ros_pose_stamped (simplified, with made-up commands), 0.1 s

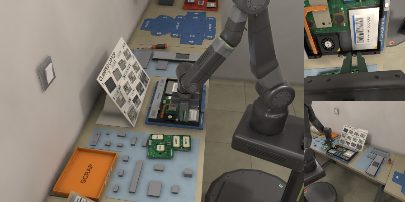R 376 165 854, 0 0 -100, -95 -33 0, 12. Base. Camera -28 1139 1744, 40 -69 -60, -87 -48 -2
pose: {position: {x: 0.3758, y: 0.1649, z: 0.8535}, orientation: {x: -0.815, y: 0.580, z: 0.000, w: 0.001}}
gripper: {position: 0.0123}
base: {forward: 0.0000, left: 0.0000, turn_left: 0.000}

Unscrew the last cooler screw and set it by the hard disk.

pose: {position: {x: 0.3754, y: 0.1647, z: 0.8529}, orientation: {x: -0.814, y: 0.580, z: 0.001, w: 0.001}}
gripper: {position: 0.0167}
base: {forward: -0.0001, left: 0.0002, turn_left: 0.000}
